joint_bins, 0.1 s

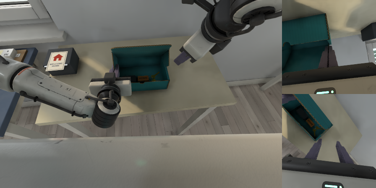R joints 129 41 -124 128 -100 62 42, 465 -157 196, 48 4 -88, 63 -71 31, 56. L joints 78 25 -119 125 -1 -100 116, 498 97 97, 92 4 -38, -4 100 1, 2. Torso joints 335. Base. Head -1 60. Camera 136 -1 507, 50 -1 -87, -2 -100 0

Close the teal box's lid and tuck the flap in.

129 124 133 116 142 132 102 111 128 128 128 128 128 128 128 0 128 128 128 128 128 128
